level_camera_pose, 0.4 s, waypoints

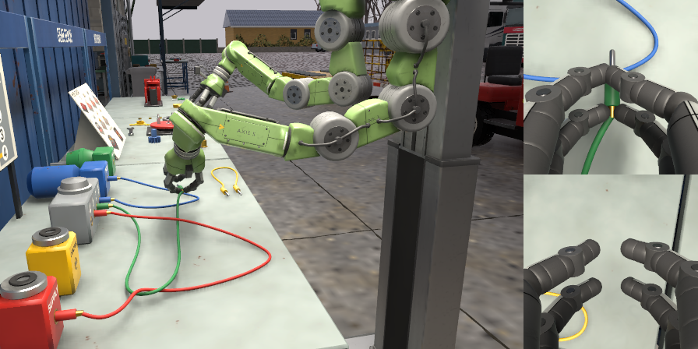R -237 228 1547, -57 77 -29, -45 0 89, 16, tips 18 -16 147, 18 16 146, -18 16 147, -18 -16 147. L -211 344 1096, -25 74 62, 93 0 37, 0, tips 18 1 144, 18 -6 148, -18 -8 145, -18 11 146. Base. Camera 427, 0 28 96, 100 1 0
R441557637443577471455500589016t500500500i500500500m500500500r500500500 L447586524475574562593500537000t500500500i500500500m500500500r500500500 B500500500

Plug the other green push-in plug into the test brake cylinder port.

R441557637443577471455500589015r500500499 Lt500461465i500557435m500552446r500446447 B500497500
